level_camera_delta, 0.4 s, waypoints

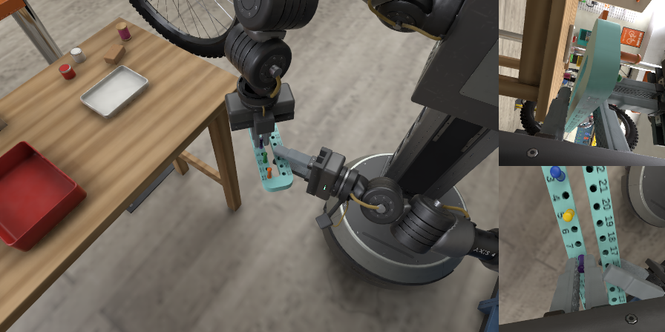R 2 514 363, 1 100 0, 98 -1 20, 7. L 40 548 345, -88 0 48, 0 -100 1, 26. Camera 612, -3 86 51, 100 4 0

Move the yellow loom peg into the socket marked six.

R509499455500500500493 L494500523501499499500
